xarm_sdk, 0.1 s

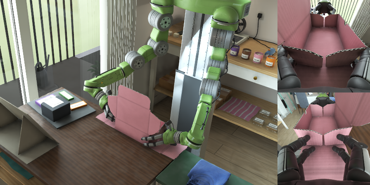R 497 -137 919, 1 92 -40, 100 -1 0, 68, tips 18 -43 147, 18 41 146, -18 32 146, -18 -33 146. L 497 91 910, 0 -94 -35, -100 0 0, 126, tips 18 82 137, 18 -87 138, -18 -79 141, -18 82 140. Base. Camera 1646 827 1968, -69 -51 -51, -62 79 5
right.set_servo_cartesian([497.3, -137.2, 919.1, 180.0, -66.7, 89.7])
right.set_gripper_position(459)
right.move_thumb(17.7, -42.7, 146.5)
right.move_index(18.4, 41.3, 145.7)
right.move_middle(-18.4, 31.5, 145.8)
right.move_ring(-18.4, -32.8, 145.9)
left.set_servo_cartesian([497.5, 90.6, 909.9, -179.6, -69.3, -90.5])
left.set_gripper_position(850)
left.move_thumb(18.2, 82.2, 137.0)
left.move_index(18.4, -86.5, 138.1)
left.move_middle(-18.4, -79.1, 141.3)
left.move_ring(-18.4, 81.9, 140.0)
base.move(0.0, 0.0, 0.0)

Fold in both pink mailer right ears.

right.set_servo_cartesian([497.1, -110.0, 918.4, 179.7, -66.7, 90.1])
right.set_gripper_position(268)
right.move_thumb(18.8, -29.8, 145.0)
right.move_index(18.4, 23.8, 144.3)
right.move_middle(-18.4, 22.1, 144.3)
right.move_ring(-18.4, -23.3, 144.4)
left.set_servo_cartesian([497.4, 85.7, 908.0, -179.7, -69.1, -90.5])
left.move_thumb(18.2, 70.2, 142.6)
left.move_index(18.4, -58.6, 149.2)
left.move_middle(-18.4, -33.2, 149.3)
left.move_ring(-18.4, 28.4, 149.0)
base.move(0.1, 0.0, 0.0)
